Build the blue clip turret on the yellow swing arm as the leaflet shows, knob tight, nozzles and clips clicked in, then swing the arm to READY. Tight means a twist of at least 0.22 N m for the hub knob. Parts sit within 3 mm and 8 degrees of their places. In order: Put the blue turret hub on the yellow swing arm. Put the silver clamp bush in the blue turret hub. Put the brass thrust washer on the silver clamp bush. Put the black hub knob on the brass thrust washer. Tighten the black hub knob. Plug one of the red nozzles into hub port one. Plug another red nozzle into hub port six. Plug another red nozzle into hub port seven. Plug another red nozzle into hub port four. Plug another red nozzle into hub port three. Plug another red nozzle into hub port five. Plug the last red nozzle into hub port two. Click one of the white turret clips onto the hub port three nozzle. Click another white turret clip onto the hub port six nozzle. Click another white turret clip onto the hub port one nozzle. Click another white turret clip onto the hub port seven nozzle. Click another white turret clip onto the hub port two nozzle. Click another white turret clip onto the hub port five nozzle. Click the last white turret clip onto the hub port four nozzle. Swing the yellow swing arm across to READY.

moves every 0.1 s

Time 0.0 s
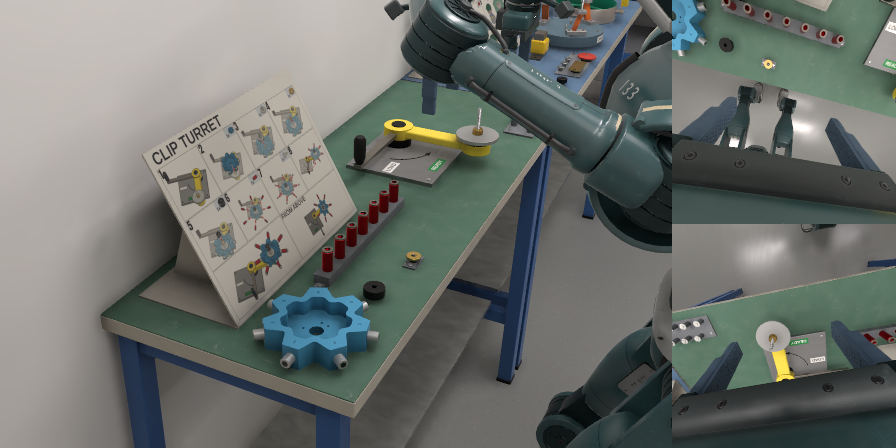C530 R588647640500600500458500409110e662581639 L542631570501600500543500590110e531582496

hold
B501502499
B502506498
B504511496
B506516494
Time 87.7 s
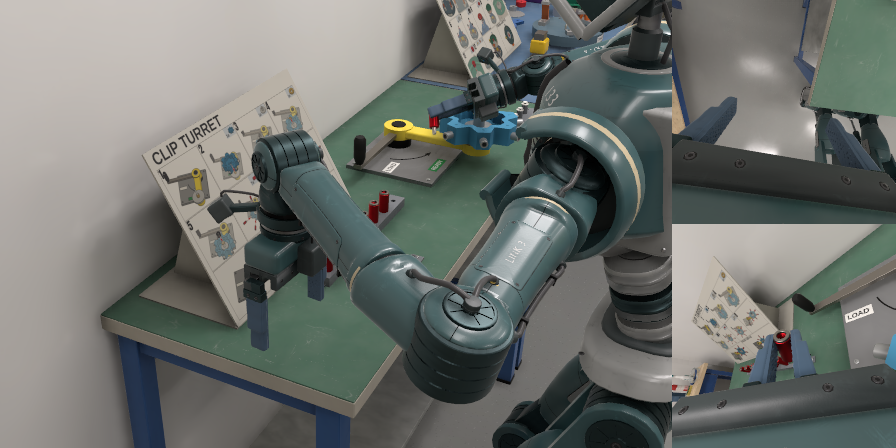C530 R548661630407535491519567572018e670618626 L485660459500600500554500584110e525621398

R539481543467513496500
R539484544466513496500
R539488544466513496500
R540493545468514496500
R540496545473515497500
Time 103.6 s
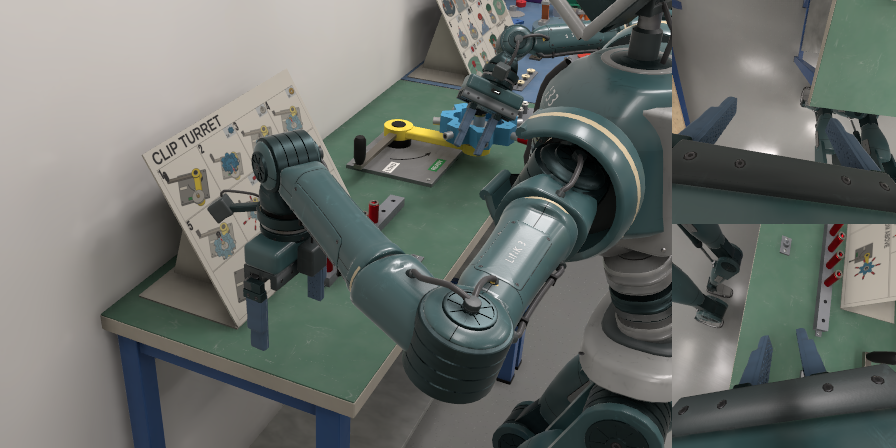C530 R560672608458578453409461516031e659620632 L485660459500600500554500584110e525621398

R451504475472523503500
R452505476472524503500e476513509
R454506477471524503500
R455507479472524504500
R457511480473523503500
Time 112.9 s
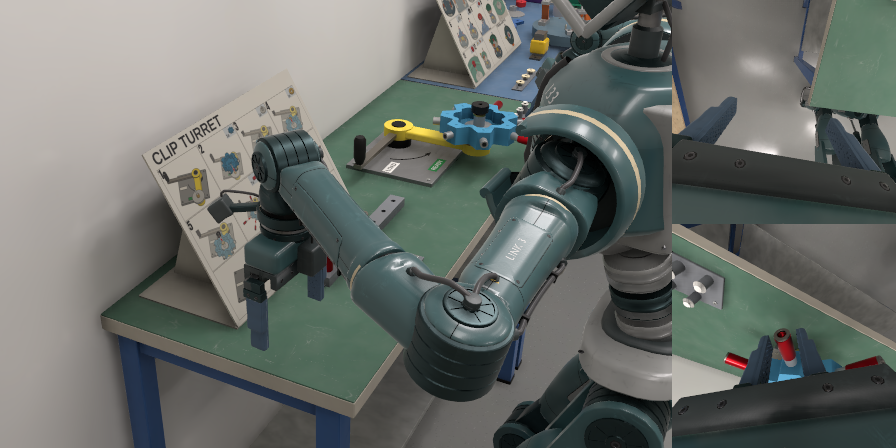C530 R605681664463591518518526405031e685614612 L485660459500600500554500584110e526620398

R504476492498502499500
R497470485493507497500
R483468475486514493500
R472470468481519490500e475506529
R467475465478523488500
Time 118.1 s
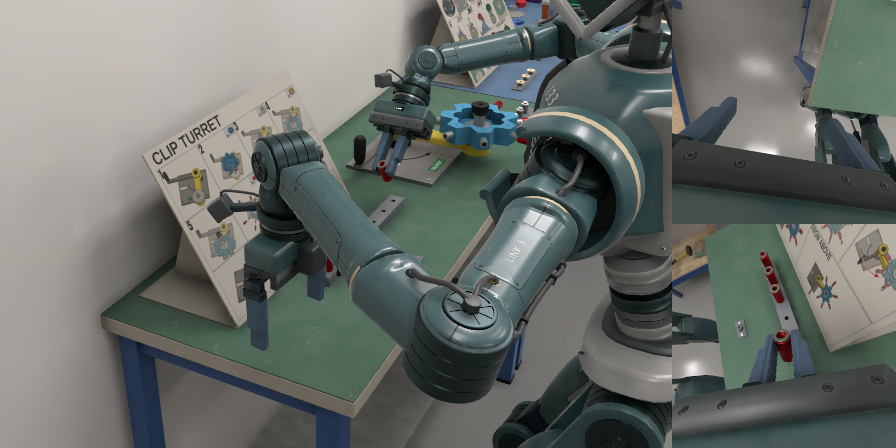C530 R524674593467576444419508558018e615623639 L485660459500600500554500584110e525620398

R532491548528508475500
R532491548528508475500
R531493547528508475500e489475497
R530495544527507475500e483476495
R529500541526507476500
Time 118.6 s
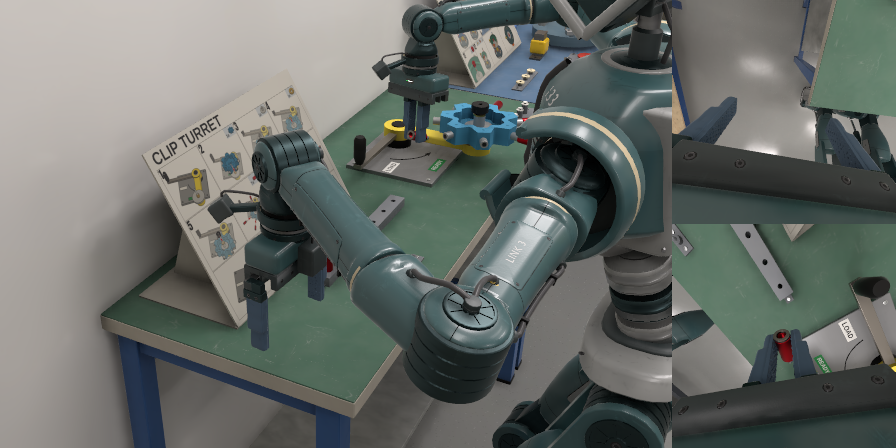C530 R540670620503600495433506574018e612608638 L485660459500600500554500584110e525621398

R526505537523507478500
R517510524515504485500
R508513511507501493500
R503510503503500497500
hold
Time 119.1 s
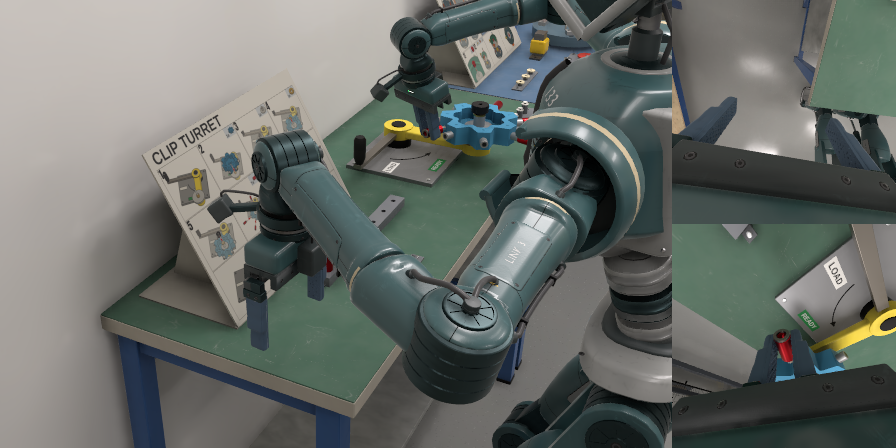C530 R548675631525595519439500579018e606607637 L485660459500600500554500584110e525621398

R500500499500500500500
hold
R500501501
R498505507
R497509513
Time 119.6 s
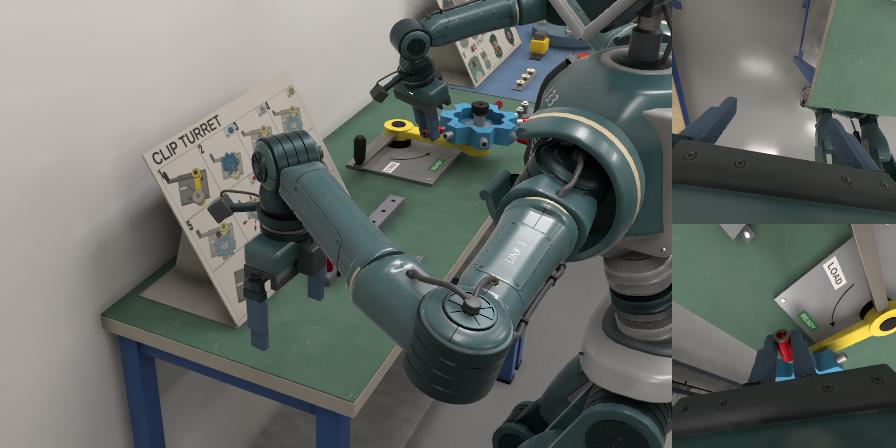C530 R547675633525595519439500580018e606607637 L485660459500600500554500584110e525621398

R498513513
R501516510
R503513505
R503508503
R504504503
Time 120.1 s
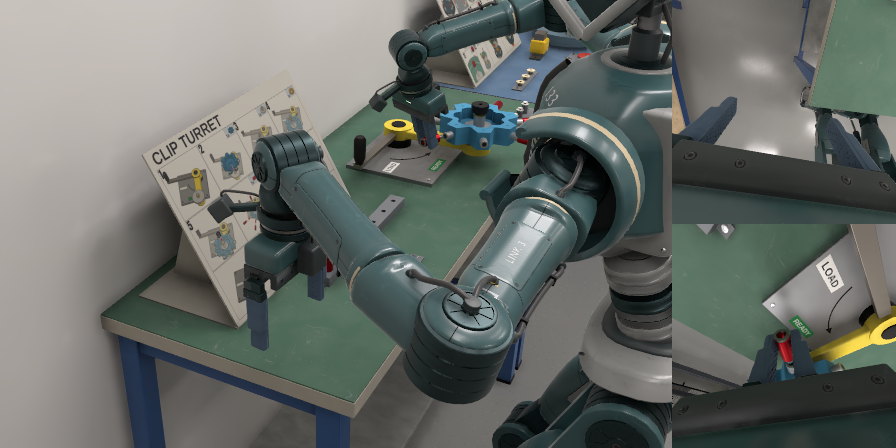C530 R547682637525595519439500579018e606610637 L485660459500600500554500584110e525621398

R507502505
R508500505
R508499505
R507500505
R507500505
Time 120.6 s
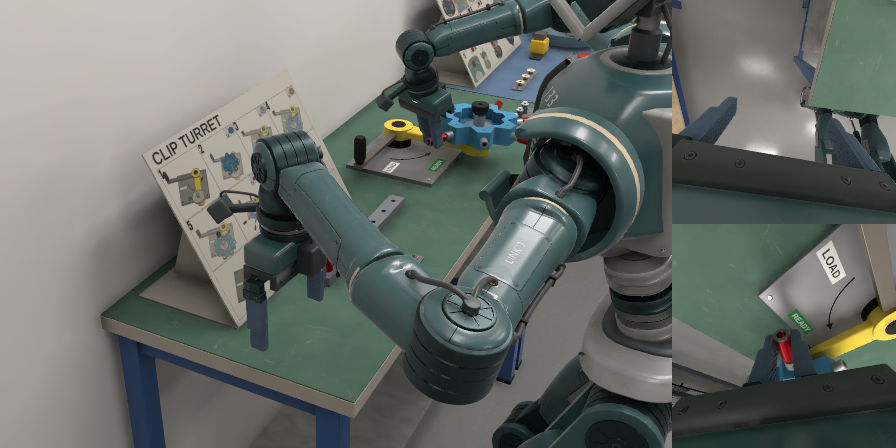C530 R551682639524595519439500579018e610611638 L485660459500600500554500584110e525621398

R507500505
R507500505e502496500
R505500504
hold
R502500502
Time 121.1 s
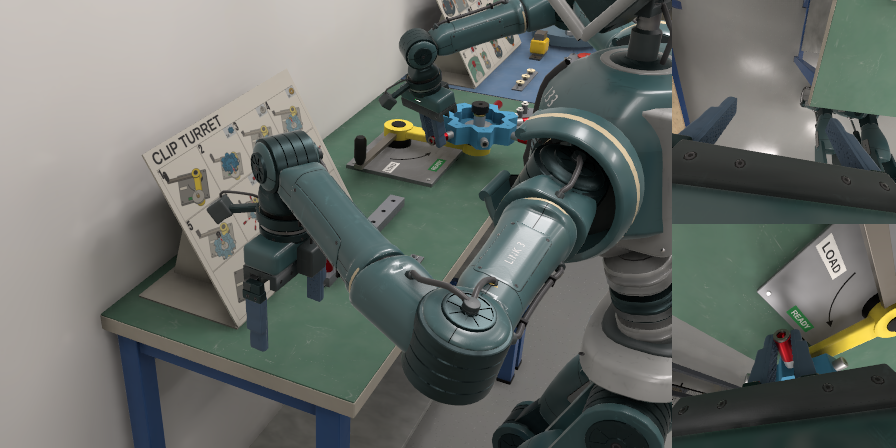C530 R552682640524595518439500579018e611610638 L485660459500600500554500584110e525621398

R500500501
R500500500
hold
hold
R501500500500500499513
hold
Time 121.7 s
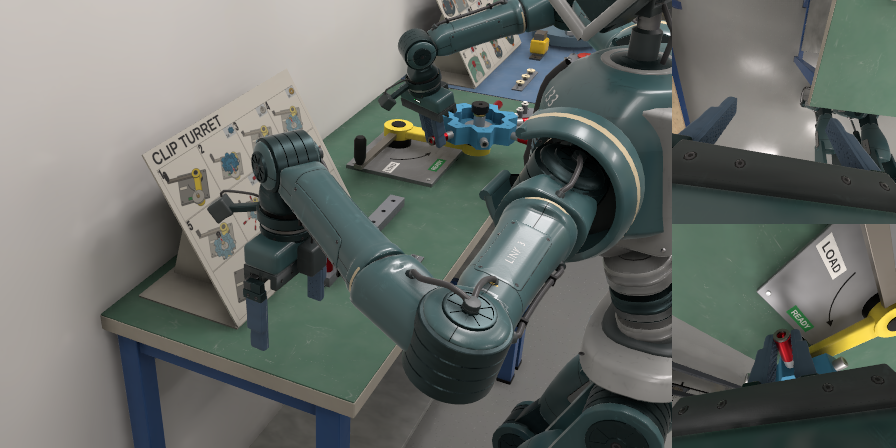C530 R552682640525595519439500579022e610610638 L485660459500600500554500584110e525621398

R500500500
hold
R499498500
R498494499
R495487496500500501500
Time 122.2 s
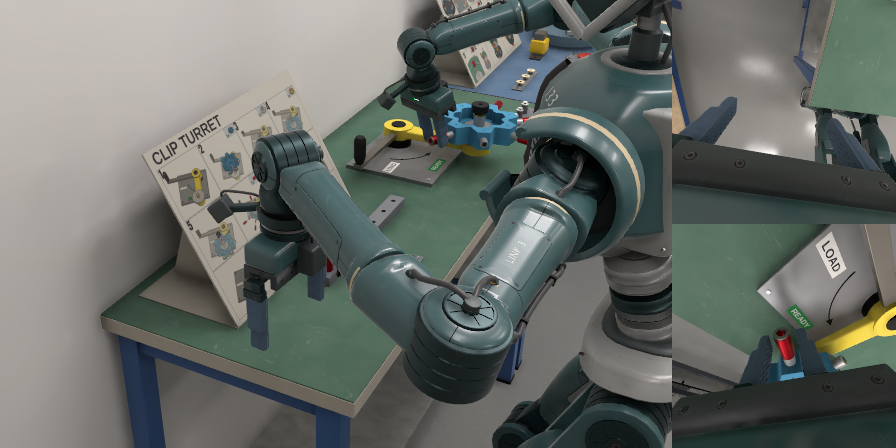C530 R552681640525595519439500579031e610609638 L485660459500600500554500584110e525621398

R492478491499500502500
R485477480493499508500
R476484465485498517500
R470492455480498523500
R468498450477497526500e516509503
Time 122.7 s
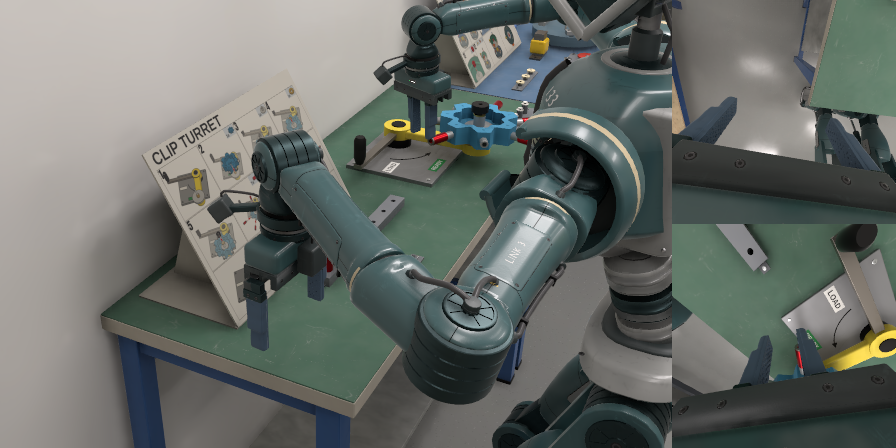C530 R542672625503600500437502578031e614609639 L485660459500600500554500584110e525621398

R468502447476497527500
R467503445476497528500
R467505444476497528500
R467506443476497528500
R469507445475496528500
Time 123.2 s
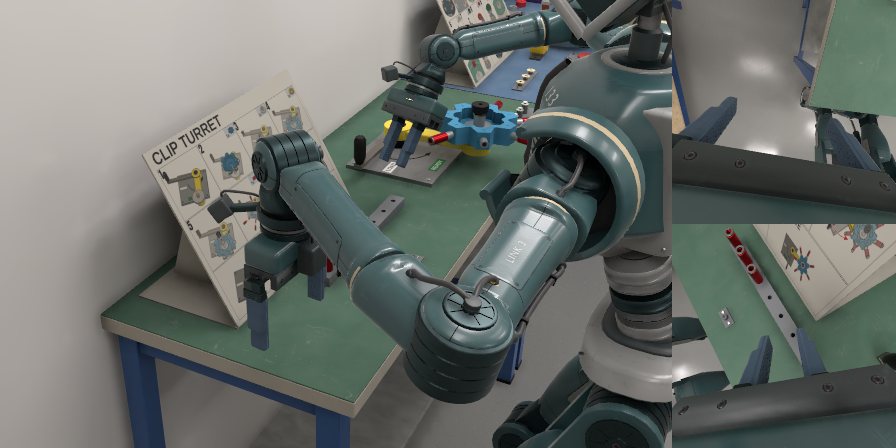C530 R525674595458579456431504572031e620620640 L485660459500600500554500584110e525621398

R471508448476496528500
R474511455478498526500
R477515460481498522500
R482517469487499516500
R488517480493500508500
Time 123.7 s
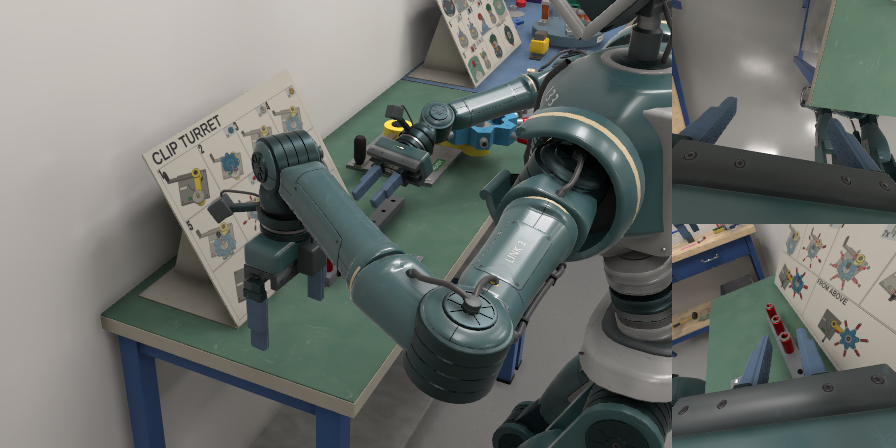C530 R512679571437535430426500567031e616646634 L485660459500600500554500584110e525621398

R494512490497500503500
hold
R500502499
hold
hold
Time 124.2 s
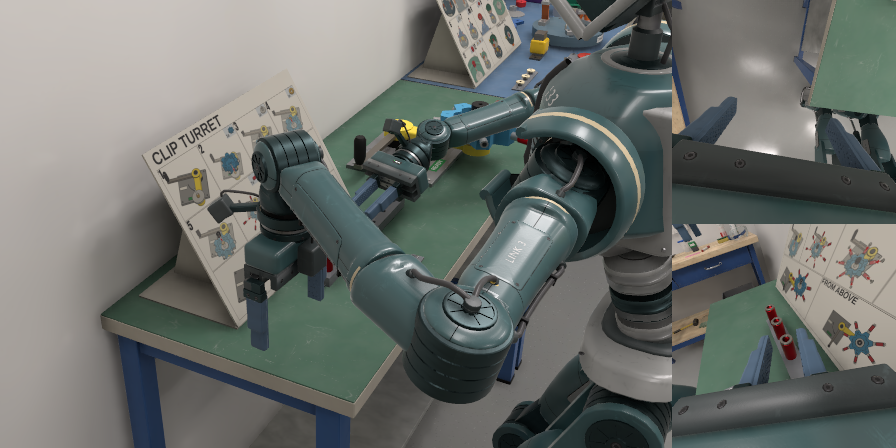C530 R511682569436531429426500567031e615651632 L485660459500600500554500584110e525621398

R500500500
R499501500
R497505496e495501499
R494511492e492506496
R492514491e490509494
R493516492e491510493
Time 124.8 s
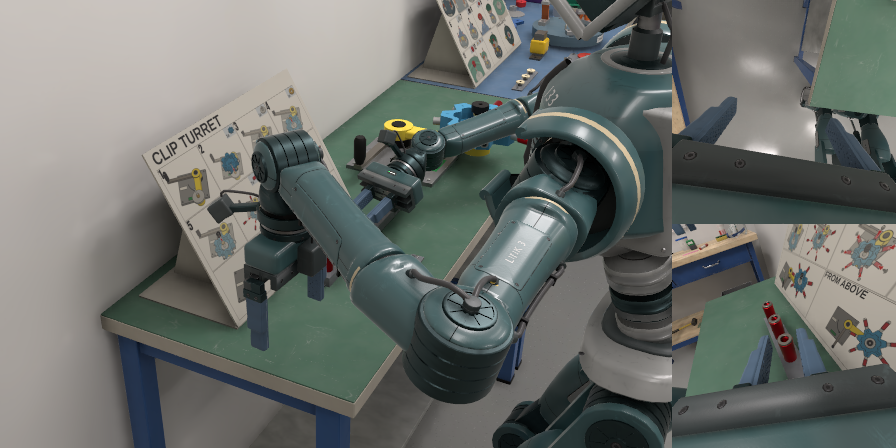C530 R508687566436531429426500567031e612653631 L485660459500600500554500584110e525621398

R495513494e493508494
R497508496e496506496
R498504498e498503498
Re499500500
R500500500
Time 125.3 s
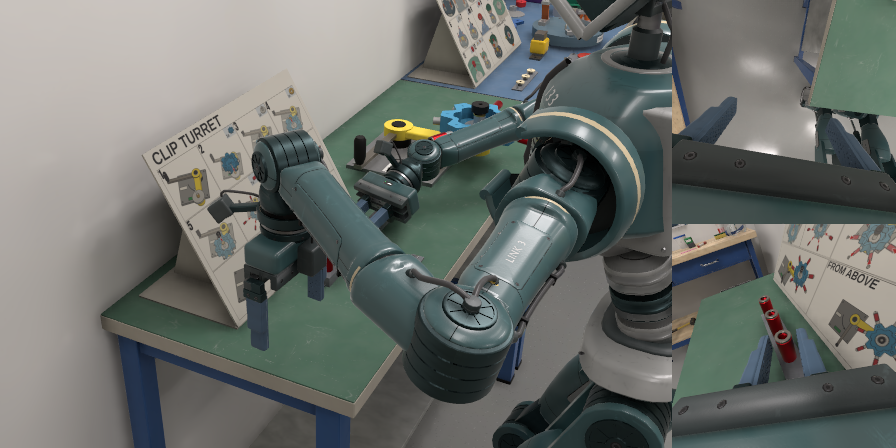C530 R506691564436531429426500567031e610656629 L485660459500600500554500584110e525621398

hold
hold
R500500500500500500469
hold
hold
hold
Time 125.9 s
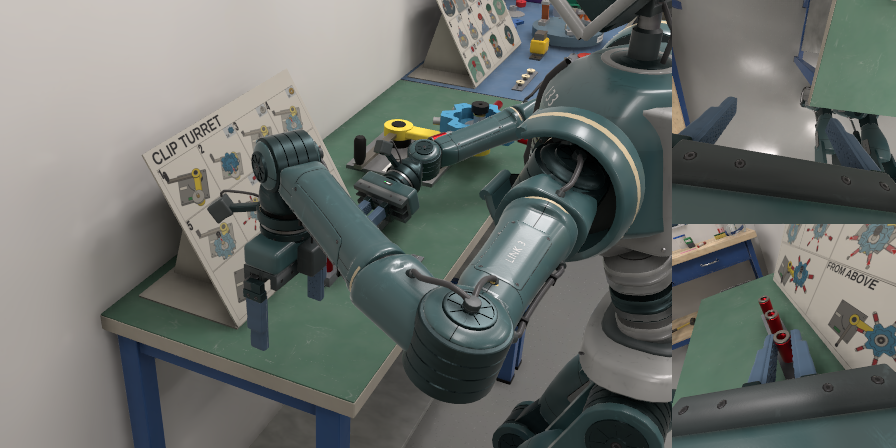C530 R506690564436531429426500567018e610656629 L485660459500600500554500584110e525621398

hold
hold
R500496500
R500491500500500501500
R500481502502500503500
R500473505506499507500
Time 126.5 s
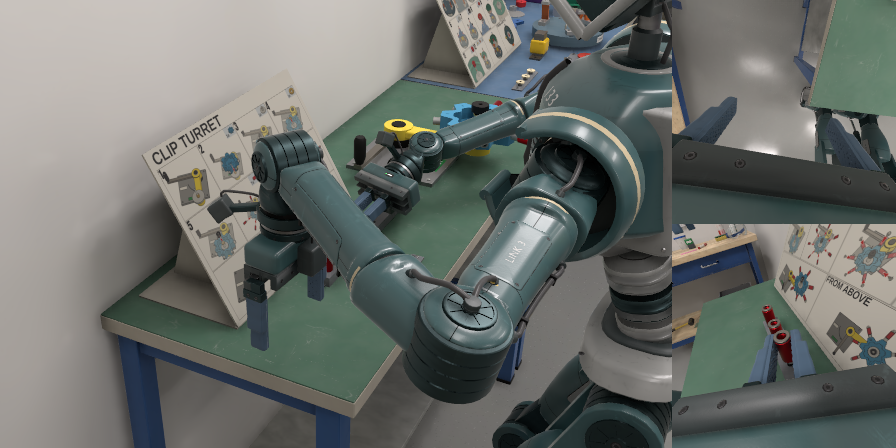C530 R506684565435531430426496567018e610653630 L485660459500600500554500584110e525621398

R501470511515499514500
R502472517522500521500
R503474520526500524500
R503477521528500525500
R502480520529500525500
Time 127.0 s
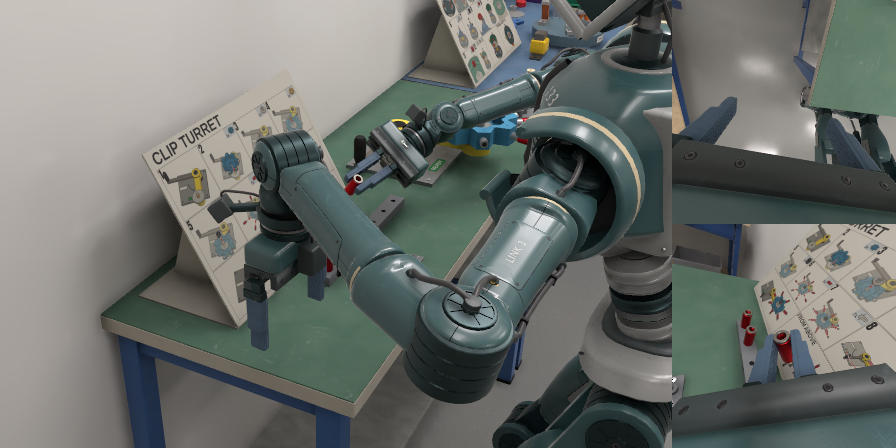C530 R508671574422529444440439552018e617643635 L485660459500600500554500584110e525621398

R503482520529500525500e514484506
R503482519529500525500e514488504
R503483519529500524500e516497501
R503484520529500523500e513491502
R504485521530500523500e511487503
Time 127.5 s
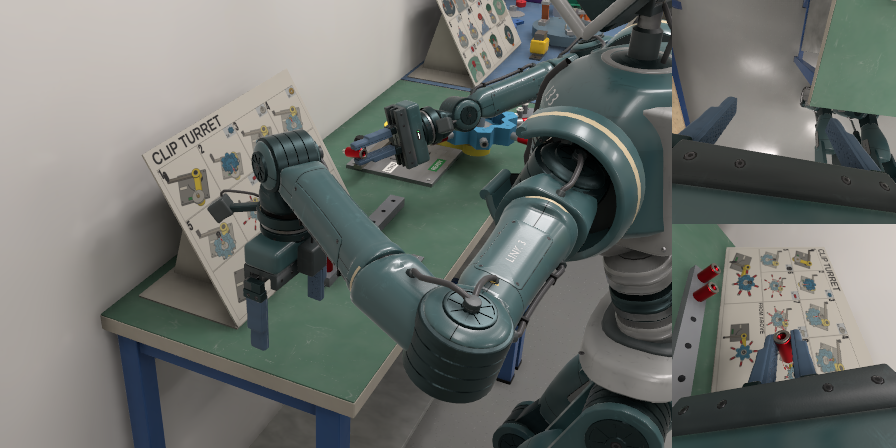C530 R509661585411515457480402506018e625637638 L485660459500600500554500584110e525621398

R504485520530500523500
R505486520530499523500
R505487521530499522500
R505486521531499521500
R505488520532499520500
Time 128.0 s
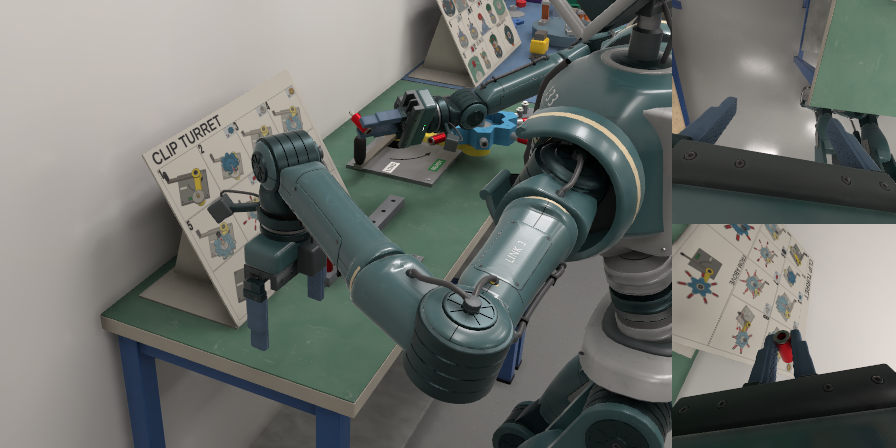C530 R512654596409499459523416451018e631632638 L485660459500600500554500584110e525621398

R505489520532498520500
R506491520532497519500
R506492520533497518500
R506493520533497517500
R506493520533496516500
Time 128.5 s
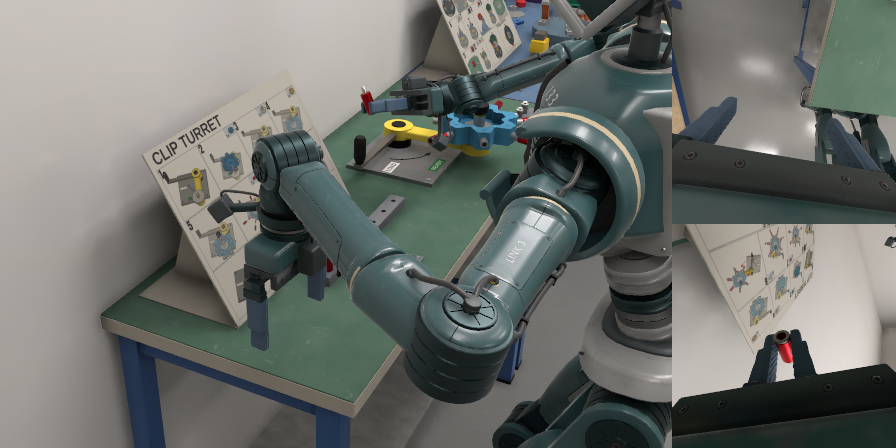C530 R515649607413493451548472417018e634629639 L485660459500600500554500584110e525621398

R507495519534494515500
R507497519535493514500e497488502
R506499520535493513500
R506499520534492512500
R507501519535491510500
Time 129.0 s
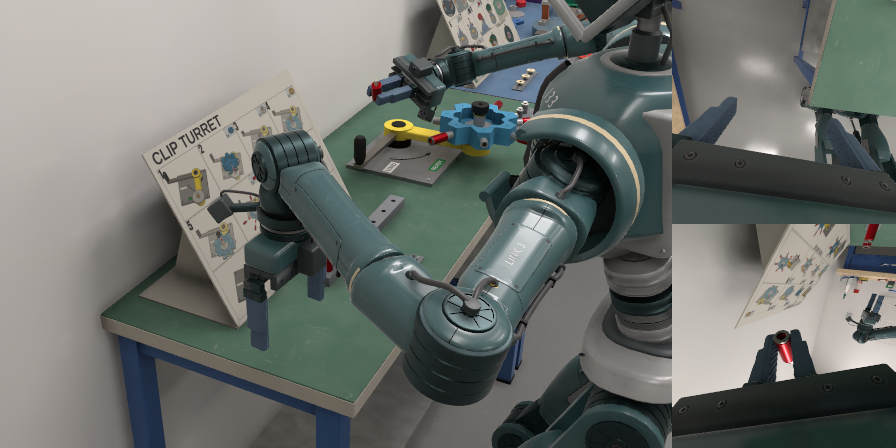C530 R518648618421507439558540429018e633624639 L485660459500600500554500584110e525621398

R507503519535489509500
R507504520535488507500
R507506521535487505500
R507507521535486503500
R508508521534484501500
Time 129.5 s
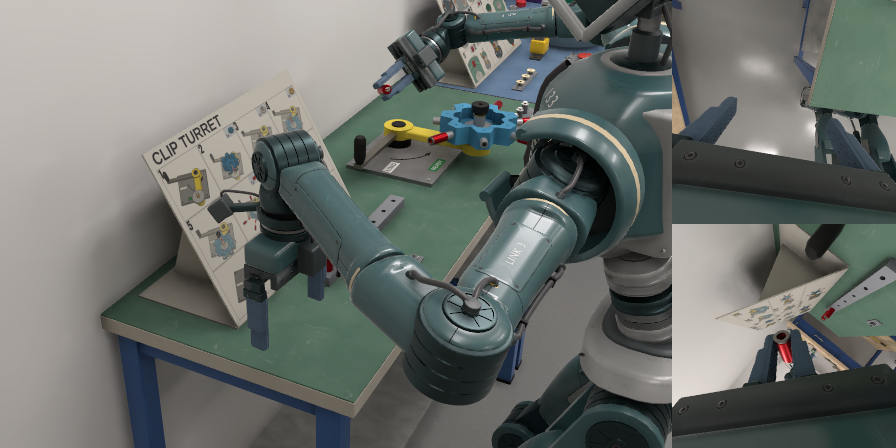C530 R522652630435541436561578487018e629618640 L485660459500600500554500584110e525621398

R508509521533483499500
R508511521533482497500e481481500
R509511522532481494500e479480499
R509511522531480491500
R510512522530479488500
